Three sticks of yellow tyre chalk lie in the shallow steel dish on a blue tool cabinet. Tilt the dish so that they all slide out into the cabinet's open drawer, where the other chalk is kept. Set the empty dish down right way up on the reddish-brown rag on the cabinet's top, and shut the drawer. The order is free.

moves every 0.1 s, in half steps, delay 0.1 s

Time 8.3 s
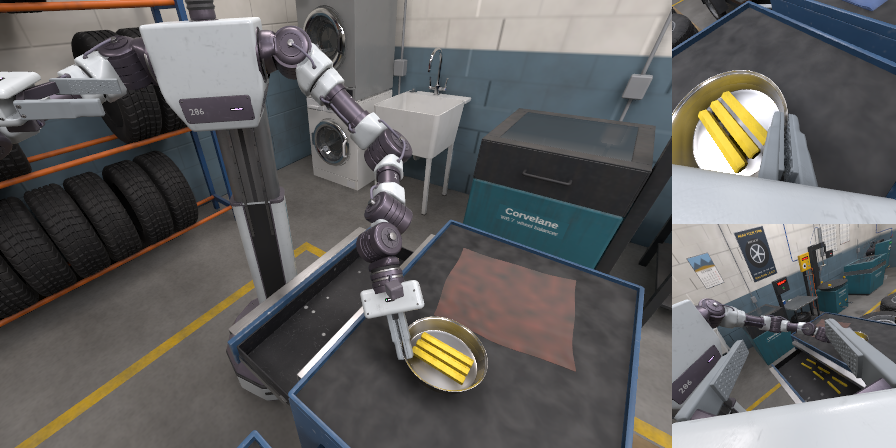C535 R412523376595509530530506405104e312544405 L526636328516562423406533507004e530580447

L500478504
L498462502500500500500
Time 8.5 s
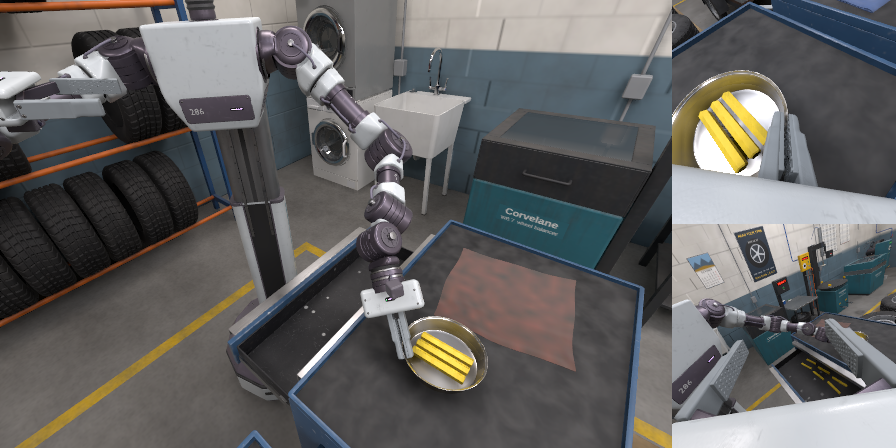C535 R412523376595509530530506405104e313544405 L526635329516562423406533506004e530580447

L498448500
L498448502
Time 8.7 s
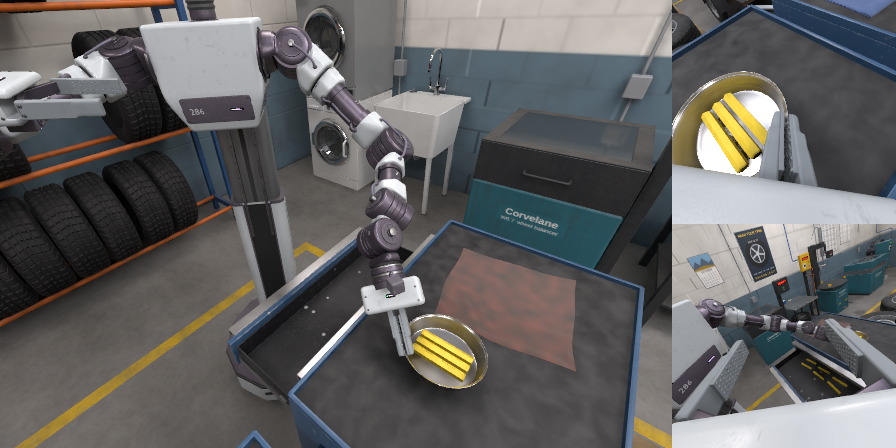C535 R412523377595509530530506405104e313545405 L526632329516562423406532506004e531579447

L500458504
L498476502
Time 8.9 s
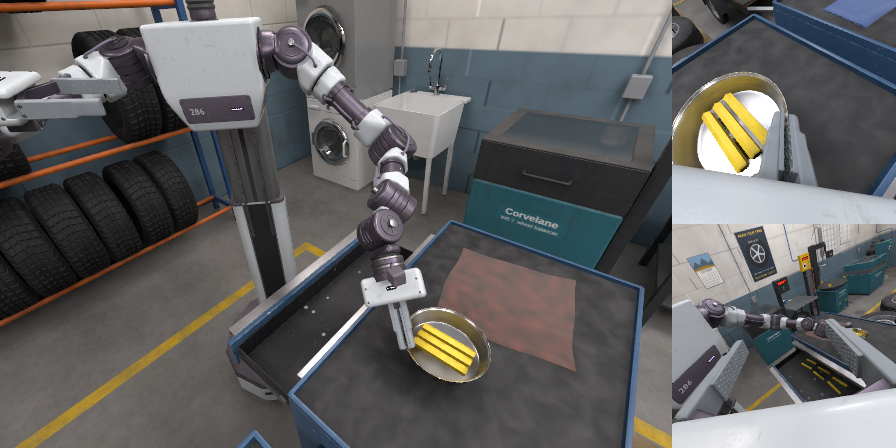C535 R412523377595509530530506405104e313544405 L526627329516562423406532506004e533577447

L498490502
hold
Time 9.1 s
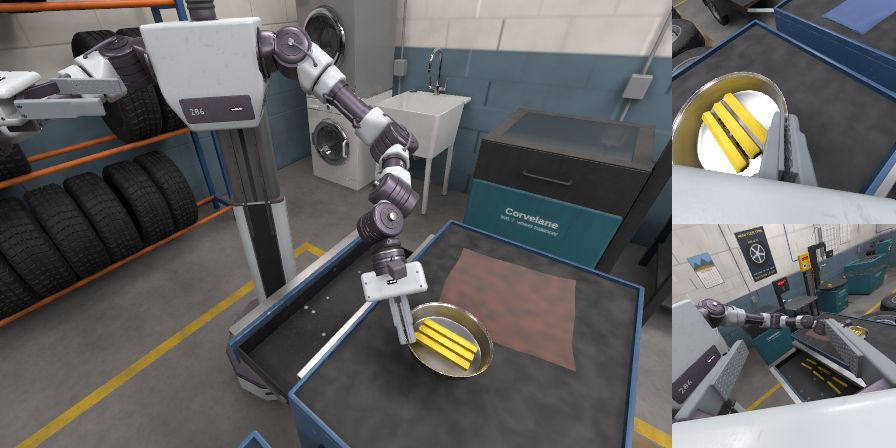C535 R412523377595509530530506405104e312544405 L526624329516562423406532507004e533576447

hold
L486496510500500494500
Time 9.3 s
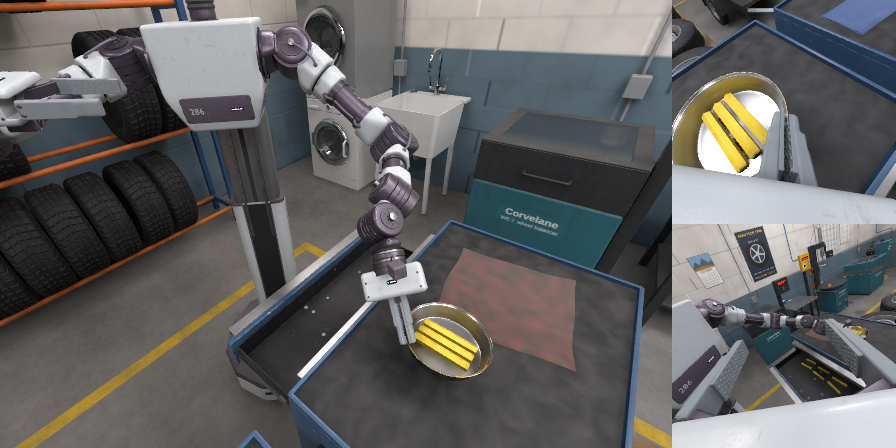C535 R412523376595509530530506405104e312544405 L526624328516562423406532507004e533576447

L468496517500500492500e488516500
L441496525502500492500
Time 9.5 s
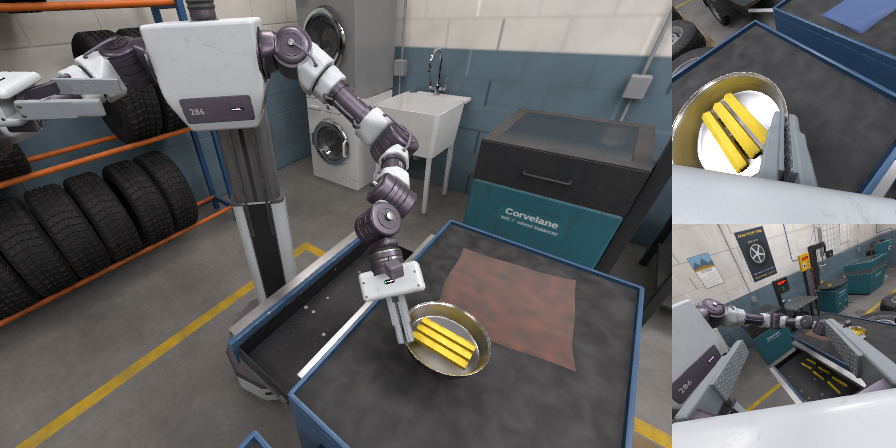C535 R412523376595509530530506405104e312544405 L524624329517562423406534506004e533576447

L421492532502500492500
L407490538
